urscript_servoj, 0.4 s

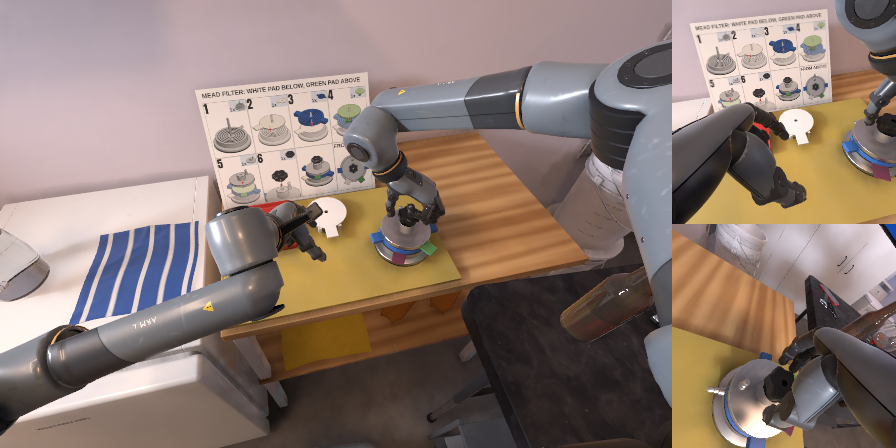R joints 93 44 -108 73 -90 94 -33, 565 -205 121, 0 1 -100, -22 -97 -1, 59, tips 17 9 123, 27 84 125, 6 84 125, -13 40 66. L joints 29 45 -56 131 14 -76 105, 489 5 154, 7 -50 -86, -96 -26 8, 42, tips 17 -6 124, 27 -86 125, 6 -44 75, -13 -40 66. Torso joints 727. Base. Head -5 50. Camera 127 -6 627, 64 -6 -77, -9 -100 0
servoj([1.6275, 0.7739, -1.8838, 1.2799, -1.5664, 1.6374, -0.5755]) # right
rq_move(99) # right
set_thumb([0.017, 0.009, 0.123]) # right
set_index([0.027, 0.084, 0.125]) # right
set_middle([0.006, 0.084, 0.125]) # right
set_ring([-0.013, 0.040, 0.066]) # right
servoj([0.5135, 0.7835, -0.9844, 2.2942, 0.2461, -1.3348, 1.8325]) # left
rq_move(143) # left
set_thumb([0.017, -0.006, 0.124]) # left
set_index([0.027, -0.086, 0.125]) # left
set_middle([0.006, -0.044, 0.075]) # left
set_ring([-0.013, -0.040, 0.066]) # left
set_torso([0.727])
set_base([0.000, 0.000, 0.0000])
set_head([-0.0880, 0.8729])

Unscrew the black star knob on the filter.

servoj([1.4752, 0.6745, -1.7797, 0.8619, -1.2170, 1.8445, -0.0471]) # right
rq_move(101) # right
set_thumb([0.017, 0.010, 0.123]) # right
set_ring([-0.013, 0.041, 0.067]) # right
rq_move(144) # left
set_index([0.027, -0.086, 0.124]) # left
set_base([0.000, 0.000, -0.0005])
set_head([-0.0872, 0.8710])
